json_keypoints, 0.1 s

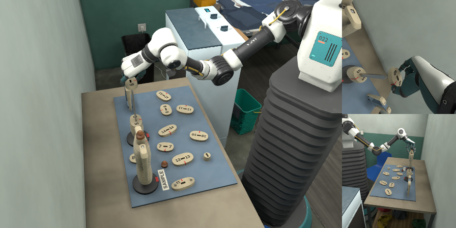R 554 -499 341, -12 -49 -87, 97 -24 0, 28, tips 15 18 124, 15 77 125, 6 45 63, -10 43 56, -22 42 51. Base. Camera 1062 231 979, -52 -52 -68, -71 70 0
{"arm": {"points": [568.8, -441.2, 445.1, 530.7, -493.5, 341.3, 577.2, -505.3, 341.2], "thumb": [15.0, 17.7, 124.2], "index": [15.3, 76.8, 125.4], "middle": [6.2, 44.6, 62.6], "ring": [-10.1, 43.0, 55.7], "little": [-22.0, 41.8, 50.7]}, "base": [0.0, 0.0, 0.000]}

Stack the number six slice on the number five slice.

{"arm": {"points": [567.6, -439.8, 429.7, 537.1, -494.2, 325.9, 568.6, -502.2, 325.9], "thumb": [16.0, 32.0, 122.0], "index": [16.5, 61.7, 122.7], "middle": [6.2, 44.7, 62.5], "ring": [-10.4, 42.4, 55.9], "little": [-21.2, 41.0, 51.3]}, "base": [0.0, -0.1, 0.000]}
